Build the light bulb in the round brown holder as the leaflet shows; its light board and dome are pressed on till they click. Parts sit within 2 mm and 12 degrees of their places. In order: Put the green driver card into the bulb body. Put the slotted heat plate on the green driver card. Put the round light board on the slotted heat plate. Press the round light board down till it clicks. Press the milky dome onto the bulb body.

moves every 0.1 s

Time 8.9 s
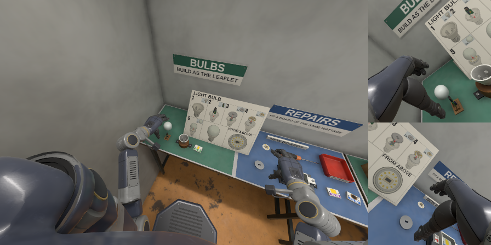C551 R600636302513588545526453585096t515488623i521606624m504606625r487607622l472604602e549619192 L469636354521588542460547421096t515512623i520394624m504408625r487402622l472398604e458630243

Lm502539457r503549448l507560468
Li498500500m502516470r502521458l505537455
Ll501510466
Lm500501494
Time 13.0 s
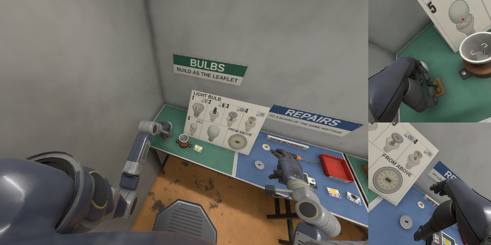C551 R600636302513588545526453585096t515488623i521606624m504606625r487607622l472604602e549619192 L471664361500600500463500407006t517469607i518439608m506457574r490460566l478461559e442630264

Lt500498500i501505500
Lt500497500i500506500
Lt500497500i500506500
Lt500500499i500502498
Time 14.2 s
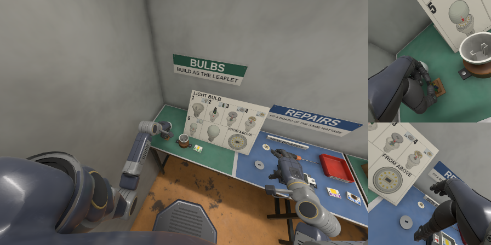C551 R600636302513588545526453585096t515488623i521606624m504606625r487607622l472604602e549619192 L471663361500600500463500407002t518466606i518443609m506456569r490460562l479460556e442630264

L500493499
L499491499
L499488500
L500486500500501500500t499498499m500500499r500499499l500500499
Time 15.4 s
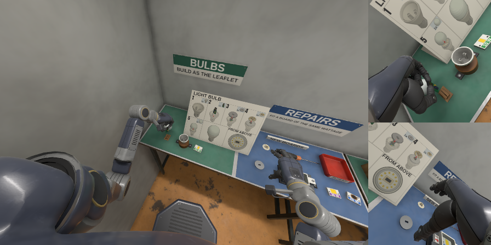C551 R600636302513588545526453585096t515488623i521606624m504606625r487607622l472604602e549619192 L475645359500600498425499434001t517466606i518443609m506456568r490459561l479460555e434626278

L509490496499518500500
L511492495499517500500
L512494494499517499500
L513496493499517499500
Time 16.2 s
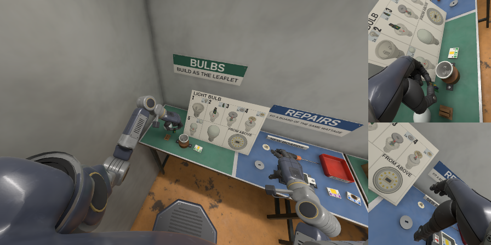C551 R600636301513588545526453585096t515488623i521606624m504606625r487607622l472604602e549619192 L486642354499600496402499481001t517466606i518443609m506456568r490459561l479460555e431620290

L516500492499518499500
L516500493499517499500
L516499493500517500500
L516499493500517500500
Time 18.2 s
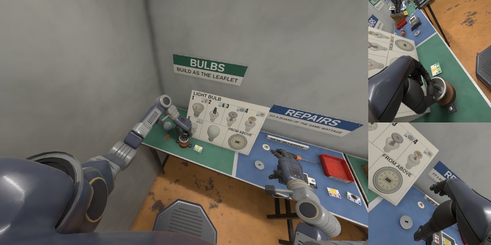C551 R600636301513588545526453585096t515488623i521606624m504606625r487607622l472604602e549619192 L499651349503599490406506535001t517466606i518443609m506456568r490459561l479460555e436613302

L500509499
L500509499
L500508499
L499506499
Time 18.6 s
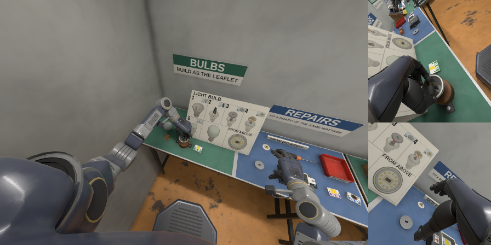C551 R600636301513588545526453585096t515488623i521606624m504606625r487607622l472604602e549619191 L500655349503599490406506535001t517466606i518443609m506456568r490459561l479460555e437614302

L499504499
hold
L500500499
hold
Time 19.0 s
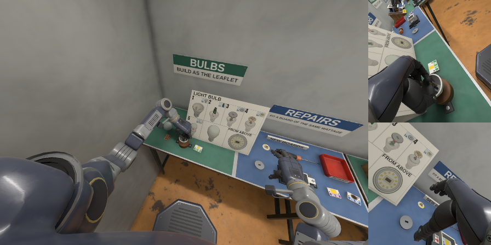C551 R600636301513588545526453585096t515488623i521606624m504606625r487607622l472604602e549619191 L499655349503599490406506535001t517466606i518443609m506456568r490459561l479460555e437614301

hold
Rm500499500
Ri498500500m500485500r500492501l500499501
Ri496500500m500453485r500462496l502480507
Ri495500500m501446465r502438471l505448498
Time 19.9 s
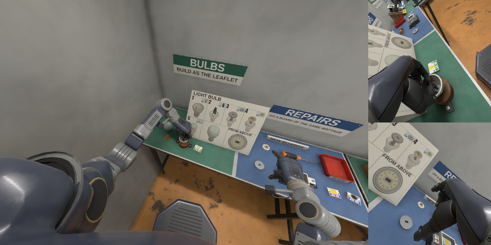C551 R600636301513588545526453585072t515488623i515605624m506544575r490540567l479538564e549619192 L499655349503599490406506535001t517466606i518443609m506456568r490459561l479460555e437614301

hold
R502505504497501501500t500508501i500492501m500500499l500501497 Lt500499500i501502499
R507514514491503503500t500512501i500489501 Lt501500500i500501500
R511520521487505505500t500513501i500487501 Lt500502500i500498500
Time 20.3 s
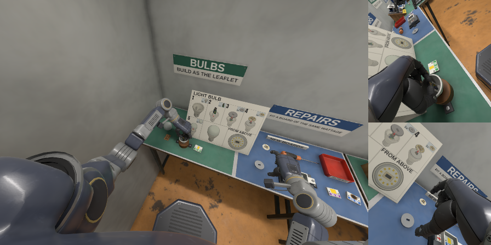C551 R602640306512592537529461587057t515498624i515595625m506544574r490540566l478539560e549623199 L499655349503599490406506535002t518467607i518443609m506456568r490459561l479460555e437614302

R513523522486506506500t500511497i500486491 L500499500t500503500i500497499
R511525519486506506500t500511490i500490492 L500496499t499505501i499496499
R508527515486505505500t500505493i500496492 L499493499t499507500i498491500m500500502r500500501l500500501
R505527509486505505500t500502495i500499495 L499490499t499513500i498484499m500500504r500500502l500500502
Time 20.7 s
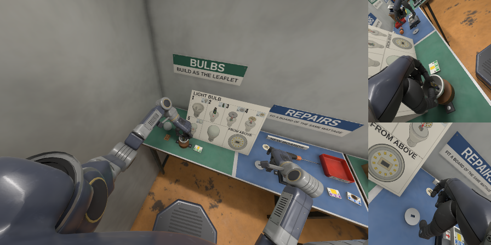C551 R606652312505599516539484591039t515509617i515583616m506544574r490540566l478539560e549630221 L499654349503599490406506535013t517474607i517435609m506457569r490459561l478460555e437614301

R502526504487505504500t500503499i500498500 L500487498t497518508i497480506m500500504r500501503
R501523501490504503500t500511497i501491499m500500498r500501498l501500498 L498480498500499500500t498513506m500500503r500501503l500500502
R501519500492503503500t500501497i500500499m500500501r500501500l501500500 L495472498500496499500i499493504m500500502r500500502
R500512500495502502500m500500501 L491474496501492498500r500500502l500500502
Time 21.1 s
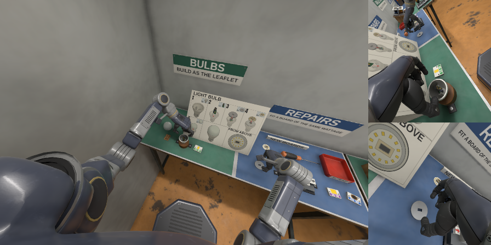C551 R606662313500600501545499589032t515514614i516579614m506543574r490540566l479539559e549631230 L498644348504599490405507531037t515489613i515418614m506457573r490460565l478460558e435613301

Ri499505499m500500501r500500501 L486486494502487496500m500500501
L482495493503484495500
L481497493503483495500l501501501
L481498493503483496500
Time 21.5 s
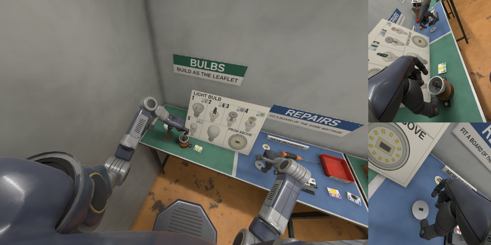C551 R606662313500600500545500589037t515511613i515583614m506543575r490540566l479539560e549631231 L491641346513599497401513508037t515489613i515418614m506457574r490460566l479461559e432620290

L482499493503483496500
L482498493503483495500
L482497493503483495500
L482498493503483496500
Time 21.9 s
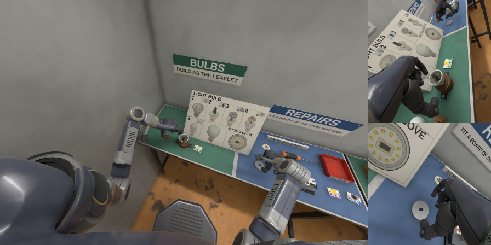C551 R606662313500600500545500589037t516511613i515583614m506543575r490540566l479539560e549631231 L483641344520598506404520483037t515489613i515418614m506457574r490460566l479461560e435627274

L482498493503483496500
L482498492503483496500
L482498493503483496500
L482499493503483496500
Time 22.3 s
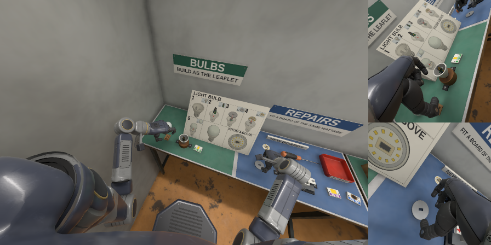C551 R606662313500600500545500589037t516511613i515583614m506543575r490540566l479539560e549631231 L475640342523596516413528460037t515489613i515418614m506457574r490460566l479461560e443631259

L482499493503483495500
L482498493503484495500
L482498493503483496500
L482498493503483496500
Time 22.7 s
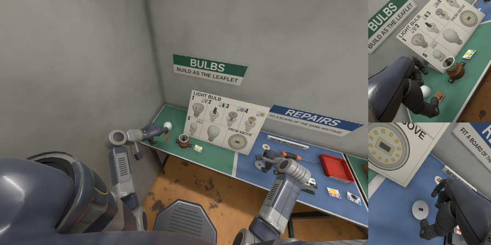C551 R606662313500600500545500589037t516511613i515583614m506543575r490540566l479539560e549631231 L467639339525593526428536440037t515489613i515418614m506457574r490460566l479461560e455631248

L483498493503483495500
L483498493503483495500e533492483
L483498493503483496500
L483498493503484496500
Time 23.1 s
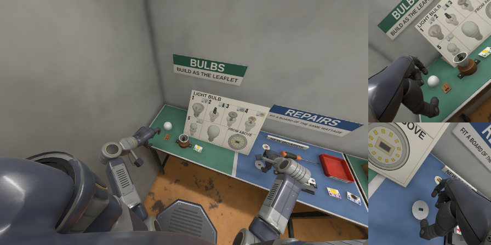C551 R606662313500600500545500589037t516511613i515583614m506543575r490540566l479539560e549631232 L460639337523590537448543426037t515489613i515418614m506457574r490460566l479461560e469627240

L484499493503485496500
L488499495502489497500
L494500497501495499500
hold
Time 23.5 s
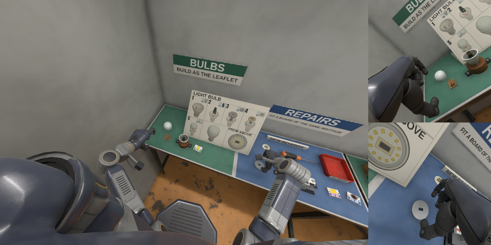C551 R606662313500600500545500589037t516511613i515583614m506543575r490540566l479539560e549631232 L456638336521588542460547421037t515489613i515418614m506457574r490460566l479461560e476624237

hold
L500499500500500500500
hold
hold
R499512499 L500500499
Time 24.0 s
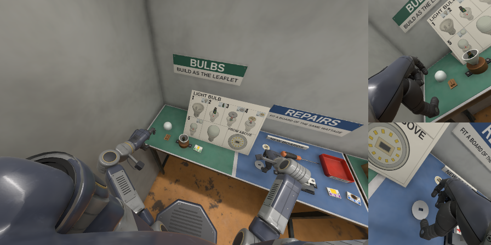C551 R607662313500600500545500589037t516511613i515583614m506543575r490540566l479539560e549631232 L456638336521588542460547421037t515489613i515418614m506457574r490460566l479461560e476624237

R499523500
R499522500
R499515499500500500500
R499510499
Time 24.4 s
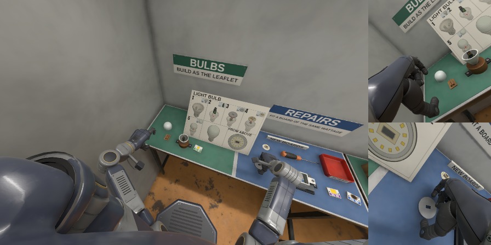C551 R606671313500600500545500589037t516511613i515583614m506543575r490540566l479539560e549631229 L456638336521588542460547421037t515489613i515418614m506457574r490460566l479461560e476624237

R499506500
R499504499
R500503499
R500503499
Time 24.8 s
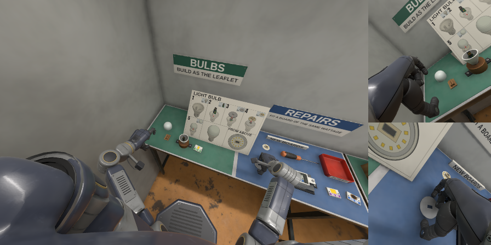C551 R606672314500600500545500589037t515511613i515583614m506543575r490540566l479539560e549631229 L456638336521588542460547421037t515489613i515418614m506457574r490460566l479461560e477624237

hold
hold
Rt501506494i501495494
R500504499
R500503499i501495495
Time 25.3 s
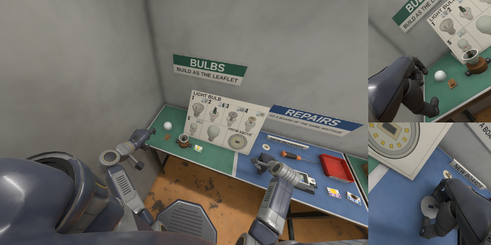C551 R606674313500600500545500589031t516516608i516579608m506543575r490540566l479539560e549631229 L456638336521588542460547421037t515489613i515418614m506457574r490460566l479461560e476624237

Rt500500501i500499500
R499500499t499501502i500497500m500500498r500500498l500500498
Rm500500497r500500497
Rt500502500i500497499m500500497l500500497
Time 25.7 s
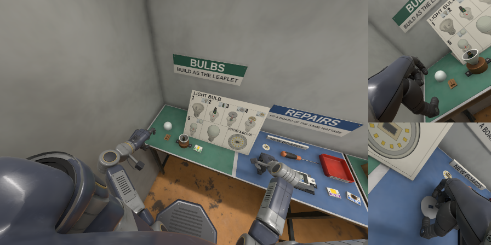C551 R606674314500600500545500589031t515515609i516578608m506544572r490540564l479540558e549631229 L456638336521588542460547421037t515489613i515418614m506457574r490460566l479461560e477624237

Rm500500497r500500497
Rm500500497l500500498
Rr499501498
hold
R500497499
R500494499
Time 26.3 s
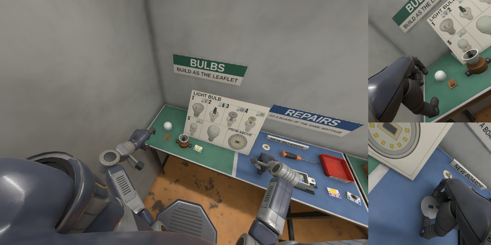C551 R606673313500600500545500589031t515515608i516578608m506544569r490541561l479540556e549631229 L456638336521588542460547421037t515489613i515418614m506457574r490460566l479461560e476624237

R500491499
R500489499
R500485499t501503499m500500499r500500499l500501499
R500480499t500502498i500498499
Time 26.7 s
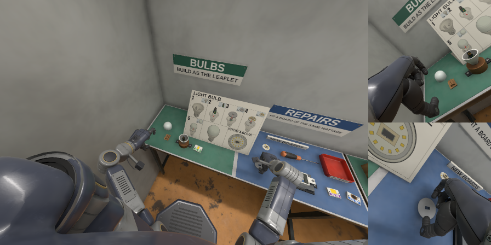C551 R606669313500600500545500589028t516517608i516576607m506544569r490541561l478540555e549631229 L456638336521588542460547421037t515489613i515418614m506457574r490460566l479461560e476624237

R499471499500501500500
R499462500500502500500t501503499i501495501m500500506r500499506l501499505
R494455501500502500500t501505500i500496501
R490457503500502500500t501504500i501496501r500500504
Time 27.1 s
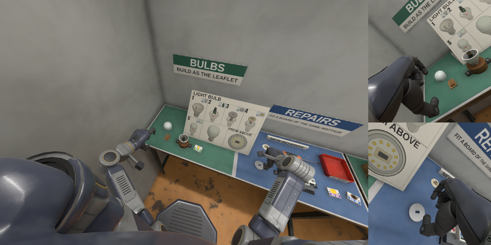C551 R605653314500600500547500588022t516520607i517571608m506543573r490540565l479539559e549631235 L456638336521588542460547421037t515489613i515418614m506457574r490460566l479461560e476624237

R492475502i500495500
R497492500t500501500i500495500
Rt500503500i500495500
Rt501504500i501495500
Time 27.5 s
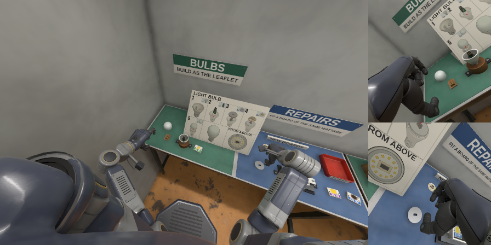C551 R603647314500600500548500588016t517524607i517566608m506544574r490540566l479539560e549631238 L456638336521588542460547421037t515489613i515418614m506457574r490460566l479461560e476624237

Rt501504500i501495500
R499499499t501504500i501495500
Rt500504500i500495500
Rt500504500i500495500
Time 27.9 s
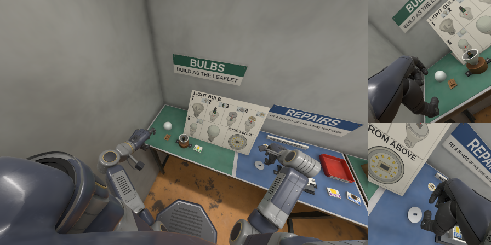C551 R603647314500600500548500588008t518529607i518560608m506544574r490540566l479539560e549631238 L456638336521588542460547421037t515489613i515418614m506457574r490460566l479461560e476624237

Rt500504500i501495500
Rt500504500i501494500
Rt500504499i501494499
Rt500504499
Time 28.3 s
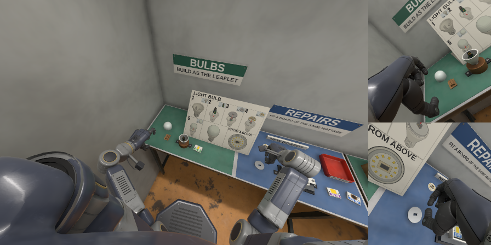C551 R603647314500600500548500588000t517533607i519554608m506544574r490540566l479539560e549631238 L456638336521588542460547421037t515489613i515418614m506457574r490460566l479461560e476624237

R500500499t500500499i499505500
R502511499t500491501i498516500
R504524497500499500500t499483501i497523500
R505528497500498500500t496479506i496524506
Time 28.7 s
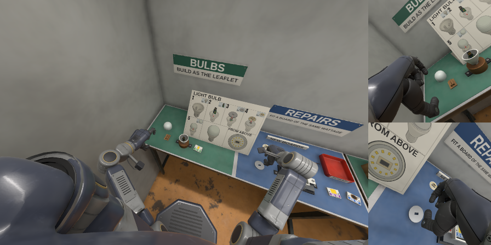C551 R604652314500600500547500588014t517527607i518567608m506544574r490540566l479539560e549631235 L456638336521588542460547421037t515489613i515418614m506457574r490460566l479461560e476624237

R505526497500498500500t497484506
R503521498
R502516497500499500500i500502501
R501509498
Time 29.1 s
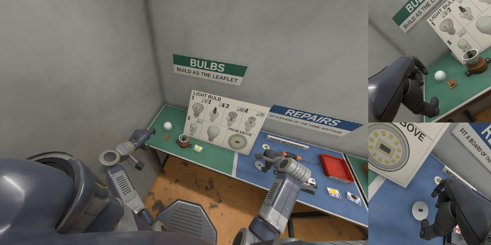C551 R606662313500600499545501589037t514511613i515582614m506544574r490540566l479539560e549631232 L456638336521588542460547421037t515489613i515418614m506457574r490460566l479461560e476624237

Rt501500500
hold
hold
R499511500501500499500
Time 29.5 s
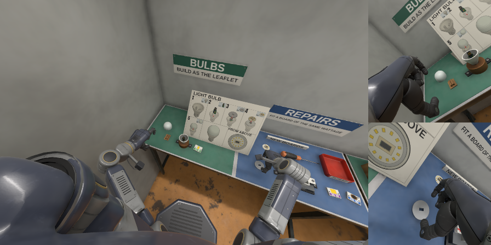C551 R606663313500600500545500589037t515511613i515583614m506544574r490540566l479539560e549631231 L456638336521588542460547421037t515489613i515418614m506457574r490460566l479461560e476624237

R499522500
R500522499
R500515499
R499510499
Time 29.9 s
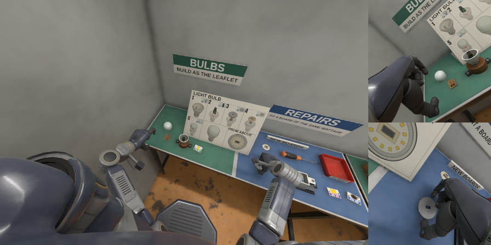C551 R606672313500600500545500589037t515511613i515583614m506544574r490540566l479539560e549631228 L456638336521588542460547421037t515489613i515418614m506457574r490460566l479461560e476624237

R499507500
R500504500
R500504499
hold
hold
